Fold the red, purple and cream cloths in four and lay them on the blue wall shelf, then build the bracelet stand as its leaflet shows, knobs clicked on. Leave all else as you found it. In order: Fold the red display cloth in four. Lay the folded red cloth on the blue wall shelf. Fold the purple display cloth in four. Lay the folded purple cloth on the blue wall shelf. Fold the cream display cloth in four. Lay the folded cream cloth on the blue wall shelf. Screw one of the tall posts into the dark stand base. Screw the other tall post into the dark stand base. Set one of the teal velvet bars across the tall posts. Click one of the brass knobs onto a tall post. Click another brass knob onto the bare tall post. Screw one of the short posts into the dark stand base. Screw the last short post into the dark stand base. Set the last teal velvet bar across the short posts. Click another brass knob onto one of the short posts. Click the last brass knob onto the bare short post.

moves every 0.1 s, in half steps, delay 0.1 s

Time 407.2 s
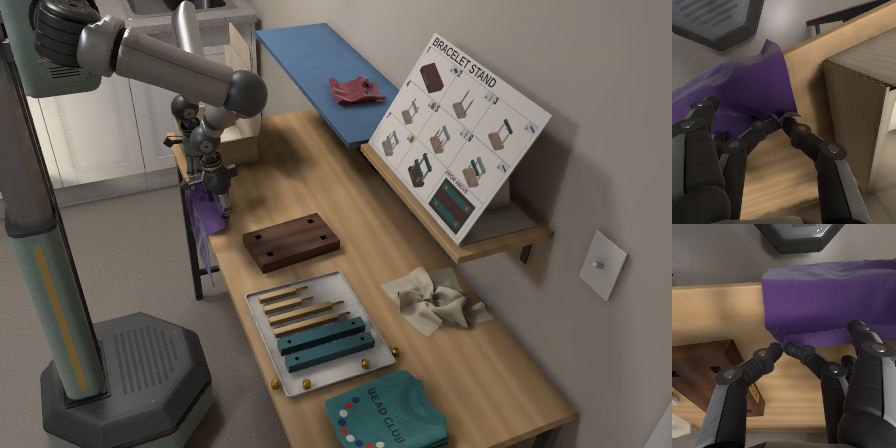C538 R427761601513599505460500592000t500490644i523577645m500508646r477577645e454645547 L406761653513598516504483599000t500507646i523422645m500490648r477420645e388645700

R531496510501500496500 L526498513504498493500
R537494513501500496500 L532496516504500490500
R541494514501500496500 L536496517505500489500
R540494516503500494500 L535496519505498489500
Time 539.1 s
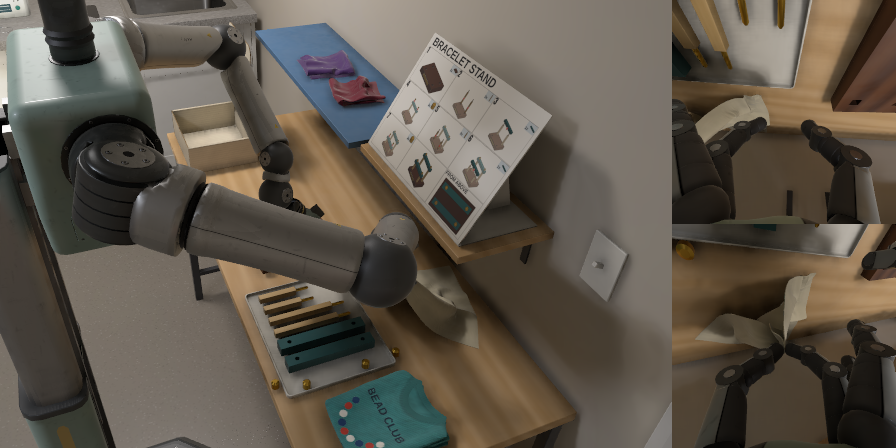C538 R541734511522582554443466575000t500491644i523577645m500508645r477577645e517638406 L499747547550584521460500592040t500529645i523397629m500472646r477397629e438636586

R474458519489504498500 L477490492501500499500
R475456521490506499500 L479490494
R475458521490504499500 L480492495503500497500
R475456521490504496500 L484494493e487512505
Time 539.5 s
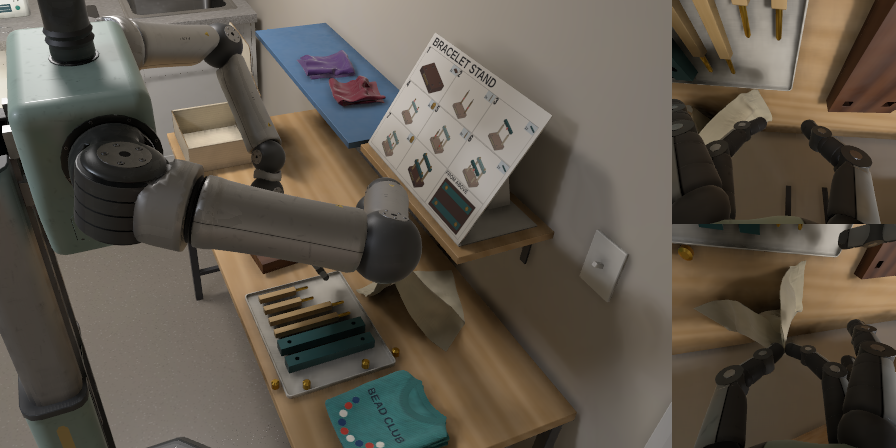C538 R536725516525585547445473579000t500491644i523577645m500508645r477577645e519632412 L495745545551583522460500592040t500529645i523397629m500472646r477397629e436636588

R475454521490504496500 L486494495500500497500e482512508
R477456519491504497500 L489494498500498497500e487508505
R478454518491504497500 L490494496
R478456518491504497500 L493496493
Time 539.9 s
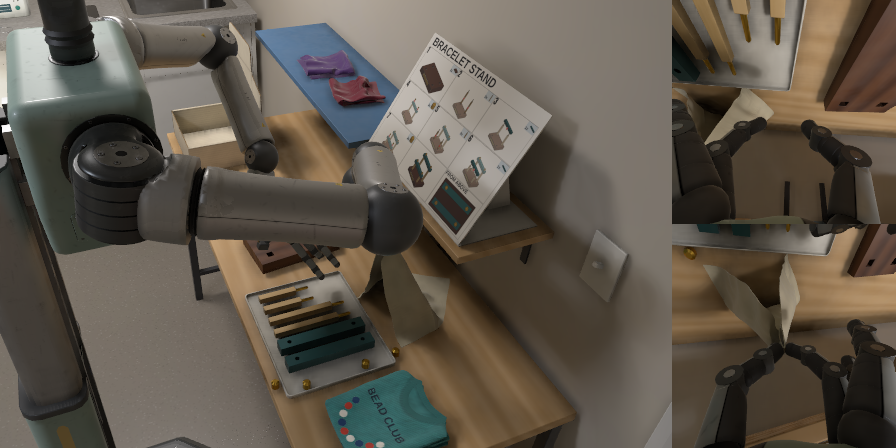C538 R531715521527587540446479582000t500491644i523577645m500508645r477577645e519627420 L492744545552582523460500592040t500529645i523397629m500472646r477397629e433637589

R481454518491504497500 L496496496
R479454516493504499500 L496496496
R481454518494502497500 L496496499
R483458515494502497500 L496496499
